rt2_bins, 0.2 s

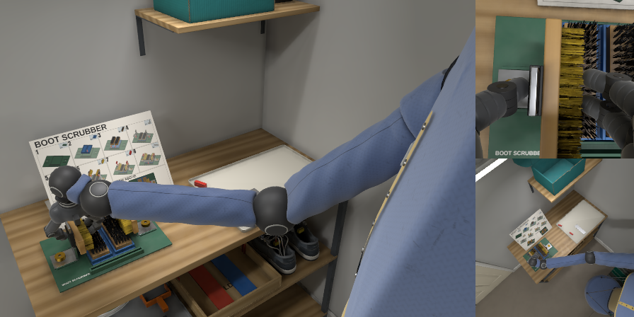R 983 32 98, 38 -20 -90, -39 -92 4, 53, tips 0 -38 176, 15 38 178, -15 38 178. Base. Camera 83 538 901, 48 -71 -52, -83 -56 1

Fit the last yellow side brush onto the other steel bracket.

0 128 128 131 128 128 128 153 128 125 128 128 129 128 128 129 128 128 128 128
